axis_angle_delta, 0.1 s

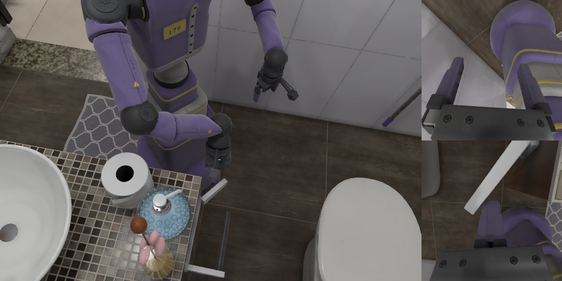R 392 -88 322, 40 -29 -87, -58 -81 1, 0. L 226 236 289, 0 0 -100, 0 -100 0, 68. Camera 632 -315 1228, -34 28 -90, 57 82 4

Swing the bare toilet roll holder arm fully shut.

right position: 3.4 0.4 0.1; rotation: 0.52 -0.64 0.56 0.4
left position: 0.0 0.0 0.0
